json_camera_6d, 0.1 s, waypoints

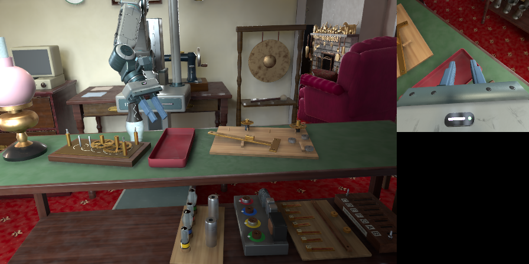R -121 -47 898, 53 83 -17, -66 27 -70, 31. Base. Camera 398, -3 -94 -33
{"arm": {"position": [-0.121, -0.047, 0.898], "rotation": [0.533, -0.486, -0.693, -0.659, 0.275, -0.700], "gripper": 0.031}, "base": [0.000, 0.000, 0.000]}

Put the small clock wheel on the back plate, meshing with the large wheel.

{"arm": {"position": [-0.029, -0.066, 0.957], "rotation": [0.570, -0.502, -0.651, -0.598, 0.289, -0.747], "gripper": 0.031}, "base": [0.000, 0.000, 0.000]}
